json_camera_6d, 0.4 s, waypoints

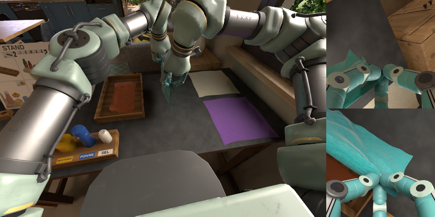R 25 -101 476, -17 45 88, 12 89 -43, 3, tips 0 -11 147, 8 3 146, -8 3 146. L -9 -260 617, 4 20 98, -21 -96 20, 4, tips 0 12 147, 8 -4 146, -8 -4 146. Base. Head -10 48. Camera 477, 0 -66 -75
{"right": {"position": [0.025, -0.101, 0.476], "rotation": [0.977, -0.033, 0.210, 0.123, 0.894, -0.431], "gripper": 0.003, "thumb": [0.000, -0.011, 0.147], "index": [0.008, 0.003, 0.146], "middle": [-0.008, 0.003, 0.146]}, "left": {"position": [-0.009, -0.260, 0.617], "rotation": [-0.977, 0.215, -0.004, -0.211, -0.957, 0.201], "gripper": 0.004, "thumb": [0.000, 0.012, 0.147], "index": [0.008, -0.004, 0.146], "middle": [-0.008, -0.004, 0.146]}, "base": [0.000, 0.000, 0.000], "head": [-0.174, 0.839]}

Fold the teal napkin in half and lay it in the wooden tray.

{"right": {"position": [0.075, -0.071, 0.459], "rotation": [0.982, -0.068, 0.174, 0.142, 0.877, -0.459], "gripper": 0.000, "thumb": [0.000, -0.009, 0.146], "index": [0.004, 0.002, 0.144], "middle": [-0.004, 0.002, 0.144]}, "left": {"position": [0.040, -0.230, 0.600], "rotation": [-0.972, 0.235, 0.023, -0.219, -0.934, 0.281], "gripper": 0.000, "thumb": [0.000, 0.012, 0.147], "index": [0.004, -0.003, 0.144], "middle": [-0.004, -0.002, 0.144]}, "base": [0.000, 0.000, 0.000], "head": [-0.176, 0.839]}
